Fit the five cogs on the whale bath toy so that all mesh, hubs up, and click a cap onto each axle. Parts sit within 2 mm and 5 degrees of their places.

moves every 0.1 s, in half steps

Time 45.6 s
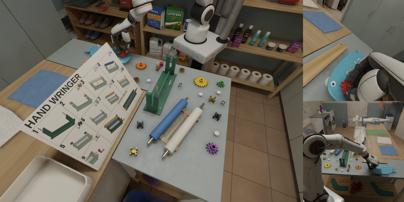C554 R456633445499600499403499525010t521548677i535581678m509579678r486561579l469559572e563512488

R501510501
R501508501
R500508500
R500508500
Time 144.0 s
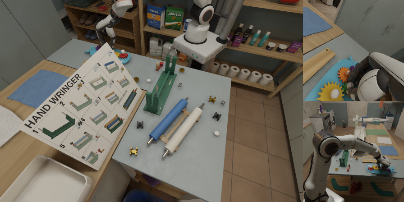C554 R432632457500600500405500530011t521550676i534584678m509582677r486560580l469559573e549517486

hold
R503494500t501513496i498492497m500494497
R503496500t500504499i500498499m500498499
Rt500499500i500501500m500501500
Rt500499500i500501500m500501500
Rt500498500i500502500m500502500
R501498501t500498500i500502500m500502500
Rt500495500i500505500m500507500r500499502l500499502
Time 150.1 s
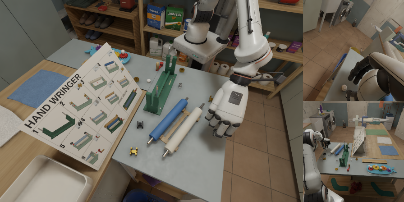C554 R573632314500600500458500409026t521543676i534590678m509591678r486557594l470555584e582530443

R501514499
R504530496
R506542497
R503540500
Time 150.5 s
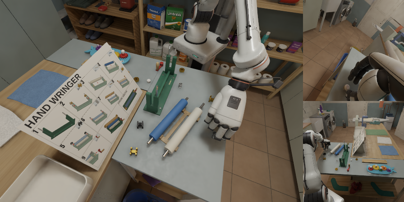C554 R574638313500600500458500409026t521543676i534590678m509591678r486557594l470555584e583532440

R501532501
R500520503
R500510503
hold
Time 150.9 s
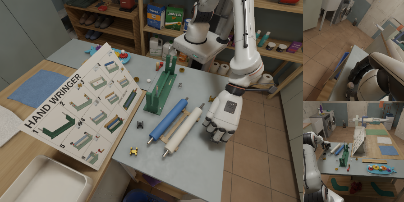C554 R574644313500600500458500409026t521542676i534590678m509591678r486557594l470555584e583534438

hold
Rt501502500i500497500m500497500
Rt501504500i500495500m500495500
Rm500495500
Ri499495500m500495500
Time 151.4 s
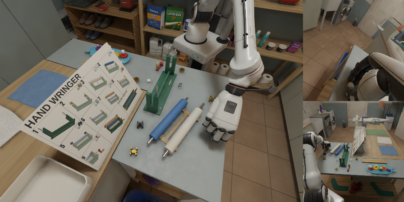C554 R574644313500600500458500409019t521545676i534586678m509586678r486557594l470555584e583534438

Rt500503500i499495500m500495500
Ri500495500m500495500
Rt500499500i500499500m500495500
Rt500503499i500498499m500498499
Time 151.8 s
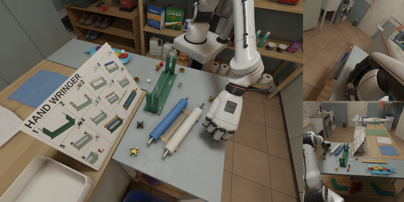C554 R574644312500600500458500409015t521546677i534582679m509582678r486557594l469555584e583534438

Rt501511497i499494498m499496498r500501497l501501498
Rt502520494i498491497m499494496r500500496l501501496
R500494503t501515496i498493498m500494497r500500496
R499480504i498492497m500494497r500500496l501501496
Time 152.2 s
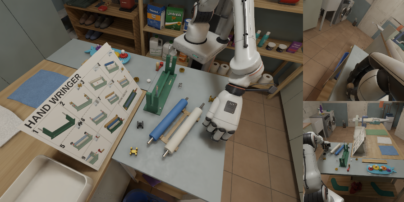C554 R574644313500600500458500409012t521548676i534582678m509581677r486557590l470556581e583534438

R496462507t502514496r500500496l501501497
R490444516r500500496l501501497
R480434528t502515496r500501496l500501497
R465428544t502516495i498491497m500493497r500501496l500501497
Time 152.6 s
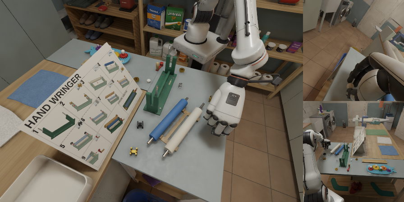C554 R572633315500600499458500409012t521548676i534581678m509581677r486557586l470557577e582529444

R450430560t502518495i498490497m500492497r500501496l500501497
R441440571t502520494m499491496r499501496l500501497
R435452577i498489496
R433464580r499502498l500501498
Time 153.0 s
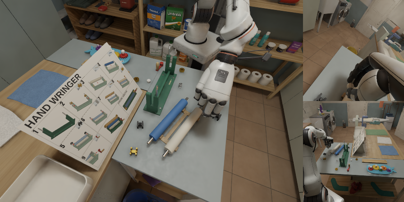C554 R560620329500600499458499409011t521549676i534582678m508581678r486559581l469559573e578519459

R428472581503498500500
R427480583
R426484581t503519494r500502499
R424488580
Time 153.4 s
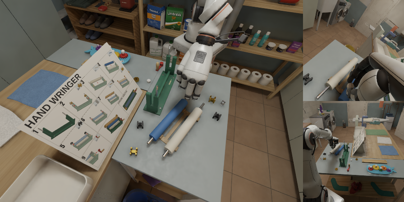C554 R544616347500600499459499409011t521548676i534581678m508581678r486560580l469560572e576513473

R423490578
R423494578
R421496580
R420498578
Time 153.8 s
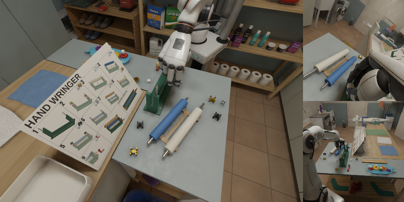C554 R527614363500600499459499409011t521548676i534581678m508581678r486561580l469560572e575511484

R420498576
R420498576
R417496576
R417496573
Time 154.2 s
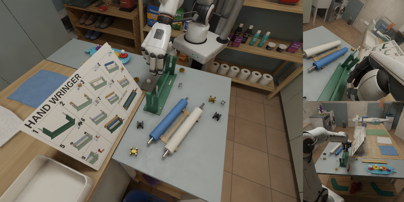C554 R509614379501600499459499409011t521548676i534581678m508581678r486561580l469560572e575510489

R417496573
R417494573
R417490573
R417490570
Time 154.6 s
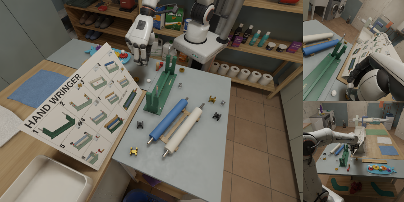C554 R491613395501600499459500409011t521548676i534581678m508581678r486561580l469560572e572510491

R417490570
R417490570
R416488568
R414492570
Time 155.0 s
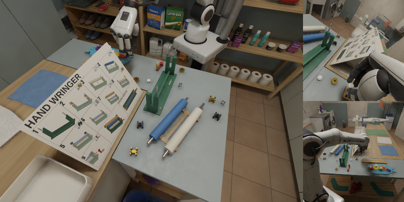C554 R473610410501600499459500409011t521548676i534581678m508581678r486561580l469560572e566511491

R416496568
R416498568
R417502570
R417508570
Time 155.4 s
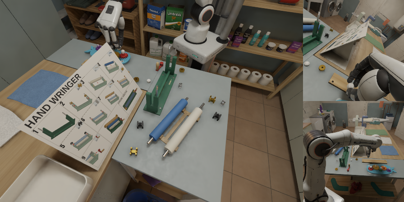C554 R454610425501600499459500409011t521548676i534581678m508581678r486561580l469560572e555514490

R418512568
R420518567
R421524568501502504500
R423532567
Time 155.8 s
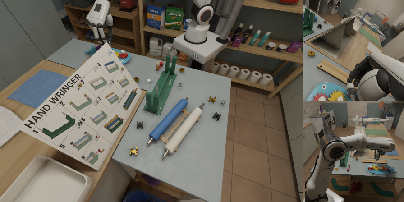C554 R436614439501600500459500409011t521548676i534581678m508581678r486561580l469560572e541520492

R425536564500500503500
R435540557
R449538546
R469532529
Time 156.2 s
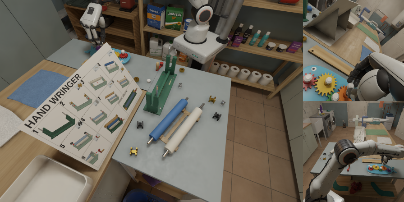C554 R421623451501600499459500409011t521548676i534581678m508581678r486561580l469560572e528528495

R482528519
R493514507
hold
hold
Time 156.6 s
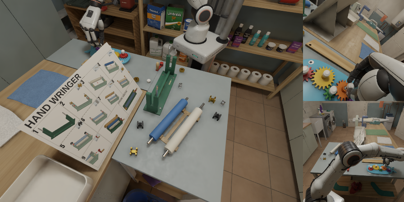C554 R418627454500600499459499409011t521548676i534581678m508581678r486561580l469560572e525530495

hold
hold
hold
R504498499
hold
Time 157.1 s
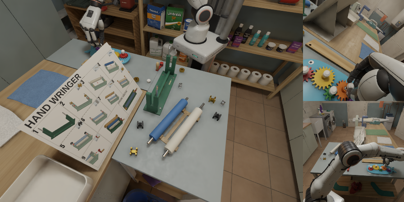C554 R419627454500600500459499409011t521548676i534581678m508581678r486561580l469560572e526530495

R504498499
hold
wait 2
R504498501
R506500503
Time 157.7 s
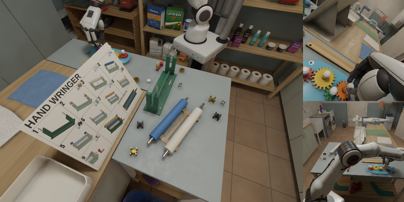C554 R419627453500600500459499409011t521548676i534581678m508581678r486561580l469560572e526530495

R506502503
R504506501501500499500
R503508500
R503508500
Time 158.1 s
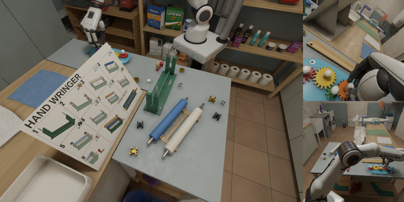C554 R420629454500600500459500409011t521548676i534581678m508581678r486561580l469560572e526530495

R503506500
R501506501
R501508501
R503508500
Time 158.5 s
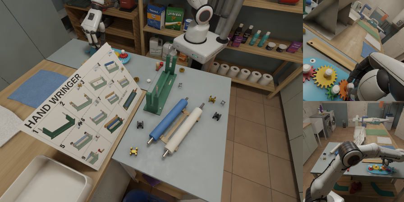C554 R419631454500600500459500409011t521548676i534581678m508581677r486561580l469560572e525530495

R504508501i497488496
R503506500
R503508500
R503512500
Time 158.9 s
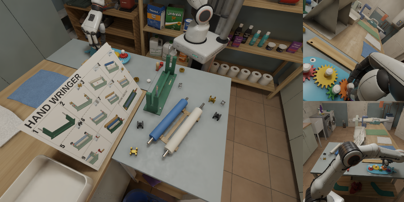C554 R419632454500600500459500409011t521548676i533581678m508580677r486561580l469560572e525531495

hold
R504504501
R504500501m500492497
R504496501
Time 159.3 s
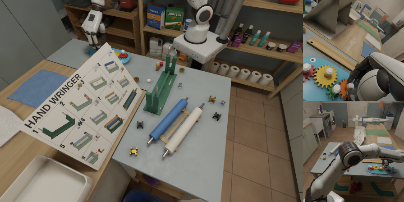C554 R419632454500600500459500409011t521548676i533581678m508581677r486561580l469560572e525531495

R504492501
R504492501
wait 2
R503494500t502513496i499491497m500494497
R503496500t501504499i500497499m500498499
Rt500499500i500501500m500501500
Rt500499500i499502500m500501500
Rt500498500i499502500m500502500
Rt500498500i499502500m500502500
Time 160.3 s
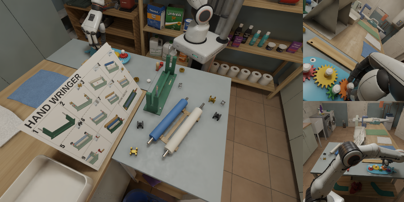C554 R419632454500600500459500409016t521546676i533584679m508583678r486561580l469560572e525531495

Rt500494500i500507500m500508500r500499502l500499502
R504492499t500496500m500509499r500496505l500498505
R508478497t500498500m500506499r500495507l501496506
R520462489500496500500i501501500m500501500r500498508l501498507
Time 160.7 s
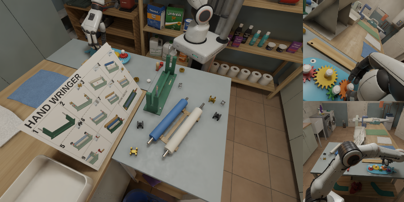C554 R420630453500600500459500409028t521542676i533591679m508592677r486557584l469557577e526530495

R535452476500492500500r500500506l500500505
R552452461500490500500r500500503l500501504
R570456449500486500500r500500503l501500502
R582464440500484500500r500500503l501500502
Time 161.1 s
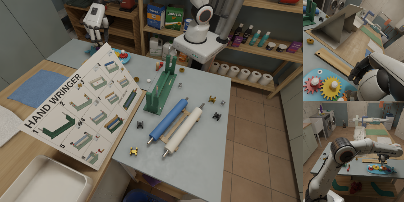C554 R431620446500600500466500406027t521542676i534591679m508591678r486557590l469557582e535523493

R587476434501482499500r500500503l501499502
R587488434500482497500r500500502
R589496433500482497500
R590498434499484499500
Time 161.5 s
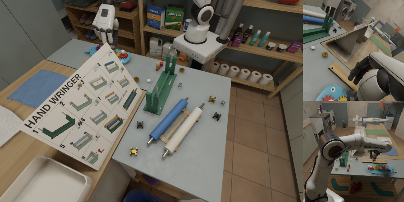C554 R449617431499600501478501402027t521542676i534591679m508591678r486557593l470556584e546518490

R590500434499484499500
R590500434499482499500
R589498433500482497500
R586500433500484497500
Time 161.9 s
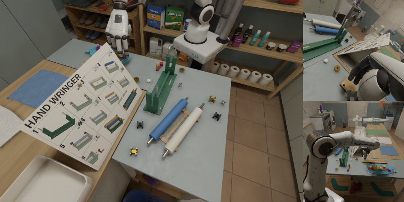C554 R469617417499600501491501400027t521542676i534591679m508591678r486557593l470556584e555514488

R586506433499484499500
R584514432499482499500
R579528432497482497500
R570540437497484497500
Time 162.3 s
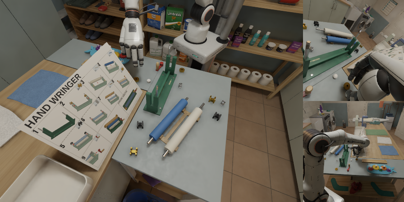C554 R487621401500600501504501400027t521542676i534591679m508591678r486557593l470556584e559513485

R553548449499486499500
R539548463499490499500
R522542477497494500500
R510530490
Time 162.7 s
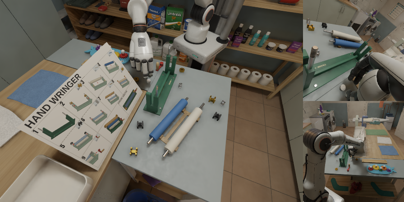C554 R496631392500600502512502401027t521542676i534591679m508591678r486557593l470556584e557515480

R504514499
hold
R500498503499500499500
hold
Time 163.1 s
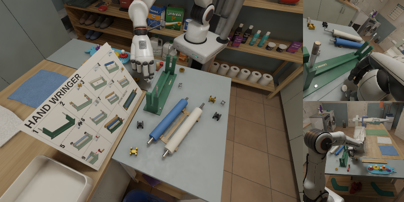C554 R497633392500600501512500401027t521542676i534591679m508591678r486557593l470556584e557515479

hold
hold
hold
R497498503
hold
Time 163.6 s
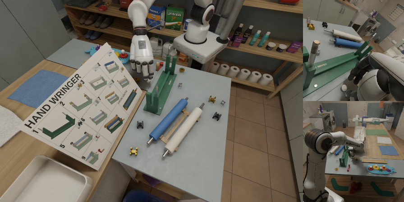C554 R496633392500600500512500401027t521542676i534591679m508591678r486557593l470556584e556516479

hold
hold
R506514503
R510530501
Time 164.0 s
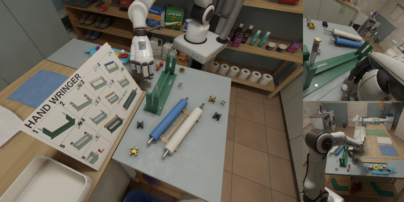C554 R497635392501600501512500401027t521542676i534591679m508591678r486557593l470556584e556516479

R509538503
R504536501499500501500
R503530503
R503520503
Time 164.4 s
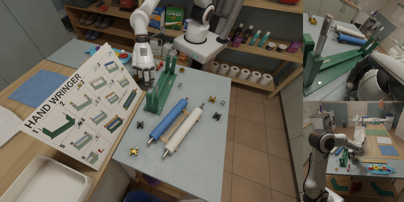C554 R497643392500600500512500401027t521542676i534591679m508591678r486557593l470556584e553517477

R501508501
hold
hold
Rt501502500i500496499m501497500
Rt501504501i500493500m501495500
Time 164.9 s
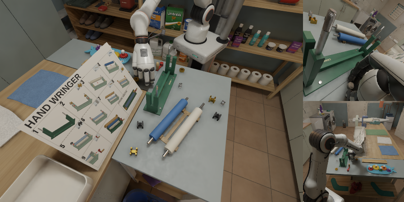C554 R498643392500600500512500401024t521543676i534589678m509589678r486557593l470556584e553517476

Rm500495500
Rt500504500i500495500m500495500
Rt500506500i500493500m500495500
Rt500506500m500495500
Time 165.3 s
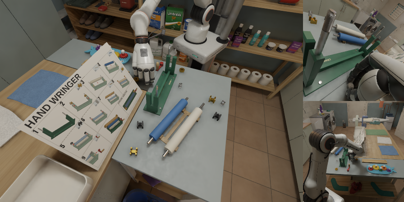C554 R498643392500600500512500401015t521547677i534582679m509583678r486557593l470556584e553517477

Rt500501500i499499500m500494500
R500500503t500507498i499496498m500498499
Rt501515495i498492497m499495497r500501497l500500497
Rt502522493i498489496m499493495r500500496l501500496
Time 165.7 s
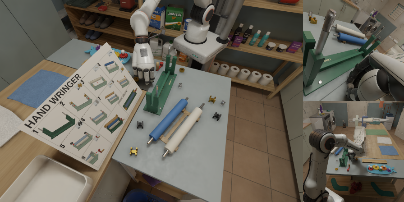C554 R497643392500600500512500401012t521548677i534581679m509582678r486557592l470556583e553517477

R501498501t502517495i498491497m499493497r500500496l501501496
R500482503r500500496l501501496
R497464506r500500496
R489446514500502500500t502517495i498490497m500493497r500501496l501501497
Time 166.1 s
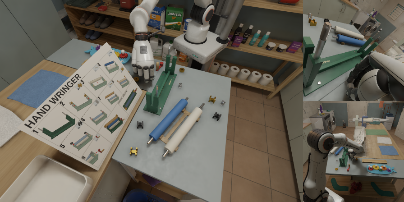C554 R497639393500600500512500401012t521548677i534581679m508582678r486557587l470557578e554517478

R479434524500504500500r500501496l500501497
R464428540500506500500t503518494i498490496m500492496r500501496l500501497
R447432554500508500500t503520494i497489496r499501496l500501497
R435444563501510499500t503522492i497488495m499490495r499501497l500501497
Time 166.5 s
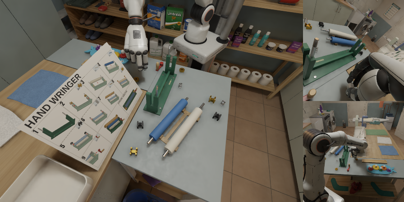C554 R488624402499600499507499400011t521549677i534581678m509581678r486558582l470558574e558514484

R426458567501510499500t503522493i497488496r499501497
R421470568501510499500m500491496r500502498
R417480570503512500500l500501499
R417486570503512500500
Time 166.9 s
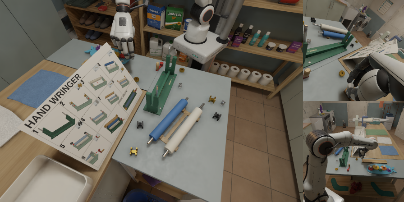C554 R470618416500600499498499400011t521549677i534581679m509581678r486560580l469559572e554515487

R416490568501512501500
R416490568501512501500
R417488567501512501500
R420488567501512501500
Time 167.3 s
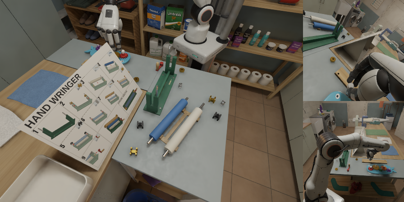C554 R452616431500600499490499401011t521549677i534581679m509582678r486560580l469560572e546518490

R418486568501512501500t503519494i498489496m499492496r499501499
R420488570501510501500t503521493i497488495m499491496
R418492568501512501500t503522493
R418500568501512501500
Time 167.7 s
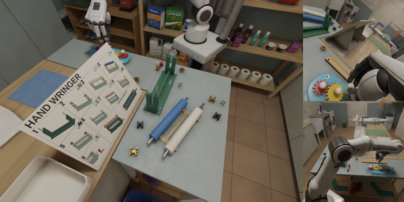C554 R433614446501600499481500402011t521549677i534581678m509581678r485561579l469560572e535523493

R423510567501510501500
R423522567501510501500
R427532563500510503500
R440540553500508503500
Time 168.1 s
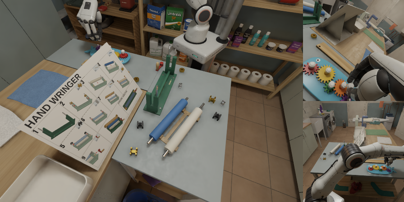C554 R417620460501600499474500403011t521549677i534581678m509581678r485561579l469560572e522533497

R454540541500506503500
R469538526500504503500
R485530513
R496516504503502503500
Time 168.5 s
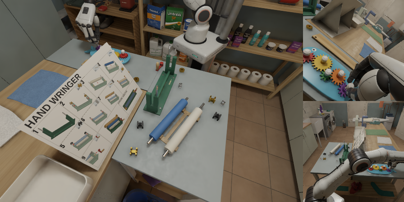C554 R410628465501600499472500404011t521549677i534581678m509581678r485561579l469560572e515540500

hold
hold
hold
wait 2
R504498499
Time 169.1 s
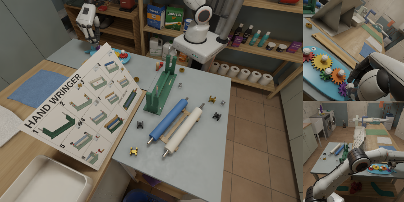C554 R410628465500600500471500404011t521549677i534581678m509581678r485561579l469560572e516539499

R506498497
hold
hold
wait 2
R501500499
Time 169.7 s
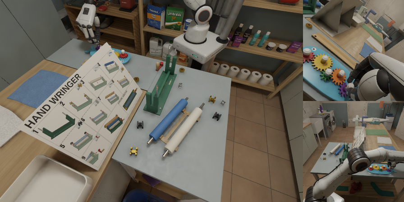C554 R411628464500600500471500404011t521549677i534581678m509581678r485561579l469560572e516539499

R503504497
R504506499499500501500
R504508501
R503508503
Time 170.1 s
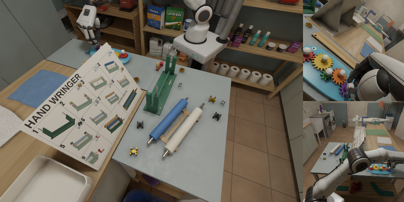C554 R411630464499600500471500404011t521549677i534581678m509581678r485561579l469560572e516539499

R503508500
R501508499
R503508500
R503508500
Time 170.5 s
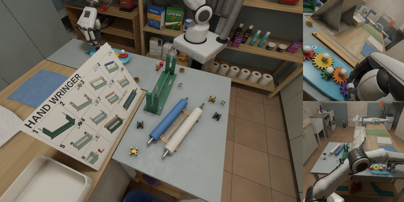C554 R411632464499600500471500404011t521549677i534581678m509581678r485561579l469560572e515540499

R503508500
R503512500
hold
R503506500
R501500499
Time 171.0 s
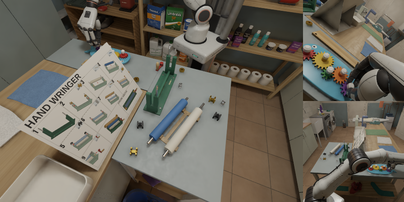C554 R411632464499600500471499404011t521549677i534581678m509581677r485561579l469560572e515540499

R501496499
R503492500
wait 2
R501494499t501515495i499491497m500494497
R501496499t500505499i500498499m500498499
Rt500499500i500501500m500501500
